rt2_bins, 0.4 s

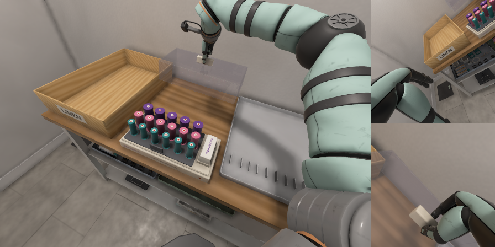R 666 -401 1044, 0 0 -100, 64 -77 0, 3, tips 13 28 104, 13 50 105, 6 37 54. L 439 431 1094, 0 0 -100, -87 50 0, 81, tips 13 10 103, 18 -89 104, 3 -90 105. Base. Head -27 37. Camera 178 -39 1298, 57 -36 -73, -44 -89 9

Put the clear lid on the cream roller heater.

0 82 182 131 128 128 130 255 128 128 128 128 128 128 128 128 128 128 128 128 128 128 128 0 128 128 128 128 128 128 128 128 128 128 128 128 128 128
